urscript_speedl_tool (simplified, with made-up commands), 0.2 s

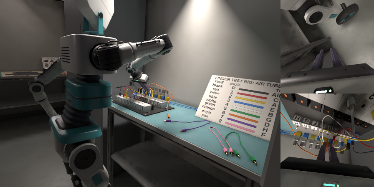R 65 237 1241, 46 65 61, -80 0 60, 12. L -468 695 1182, 51 85 13, -84 52 -16, 30. Base. Camera 1207, 1 21 98, 100 -5 0

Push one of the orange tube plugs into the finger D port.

right: speedl(in_tool([0.040, -0.006, 0.059, 0.00, 0.00, 0.00]), a=5)
right: rq_move(254)
left: speedl(in_tool([0.000, 0.000, 0.000, 0.00, 0.00, 0.00]), a=5)
left: rq_move(196)
set_base([0.000, 0.000, 0.00])
